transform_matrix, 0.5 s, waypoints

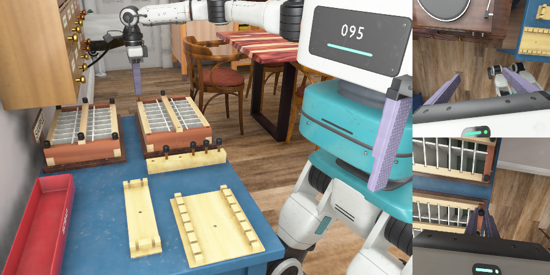R 338 -719 853, 0 0 -100, -23 -97 0, 17. L 330 290 1029, 0 0 -100, 0 -100 0, 128. Base. Camera 676 406 1263, -43 -77 -47, -87 49 0
right matrix: 0.974 -0.226 -0.002 0.338 -0.226 -0.974 0.000 -0.719 -0.002 0.000 -1.000 0.853; gripper: 0.017
left matrix: 1.000 0.000 0.000 0.330 0.000 -1.000 0.000 0.290 0.000 0.000 -1.000 1.029; gripper: 0.128
base: 0.000 0.000 0.000

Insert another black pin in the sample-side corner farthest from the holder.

right matrix: 0.974 -0.228 0.005 0.338 -0.228 -0.974 0.000 -0.719 0.005 -0.001 -1.000 0.826; gripper: 0.008
left matrix: 1.000 -0.001 0.000 0.330 -0.001 -1.000 0.001 0.291 0.000 -0.001 -1.000 1.029
